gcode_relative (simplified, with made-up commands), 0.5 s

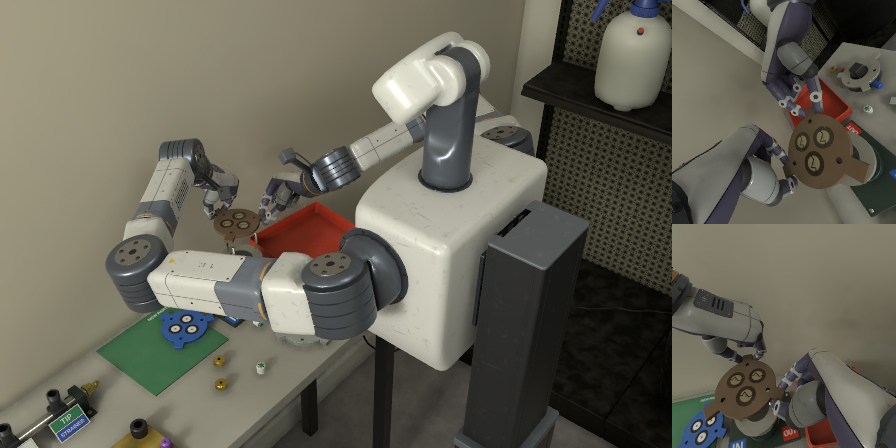R 534 -84 206, 28 53 -80, 87 -49 -3, 5, tips 16 32 124, 16 60 125, 7 45 62, -10 42 56, -22 42 51. L 622 -30 210, 26 3 -97, 0 100 3, 9, tips 16 -30 124, 17 -64 126, 6 -45 62, -10 -43 55, -22 -42 51. Base. Camera -473 859 1227, 52 -60 -61, -76 -65 -1

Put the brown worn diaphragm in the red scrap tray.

T1 G91 G1 X0.2 Y-0.4 Z16.8 A0.0 B0.0 C0.0 S0.0
T1 M100 (thumb) -1.5 0.0 0.0
T1 M100 (ring) 0.4 1.1 -0.7
T2 G91 G1 X-12.1 Y33.2 Z29.3 A-0.4 B1.7 C7.9 S22.6
T2 M100 (thumb) -0.6 8.5 0.1
T2 M100 (index) -2.2 -7.5 0.1
T2 M100 (middle) 0.0 1.6 11.1
T2 M100 (ring) 0.2 2.5 7.6
T2 M100 (little) 0.1 1.8 4.5
